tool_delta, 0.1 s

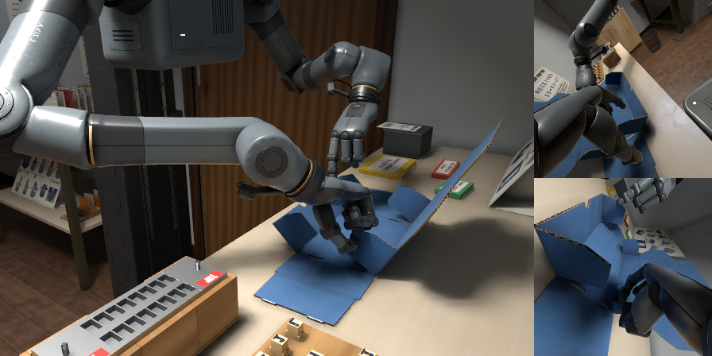R 140 334 594, 40 88 -26, 71 -12 69, 0, tips 12 36 108, 24 48 108, 6 45 60, -14 43 56. L 165 288 844, 7 100 -4, 50 0 86, 56, tips 17 3 124, 28 -95 125, 6 -44 75, -13 -40 67. Base. Camera 376, 0 34 94, 100 1 0

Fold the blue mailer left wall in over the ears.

R505496508501503500501t508518489i499485487m500499503r500500500 L506511513499503501501t500500500i500500500m500500500r500500500 B500500500
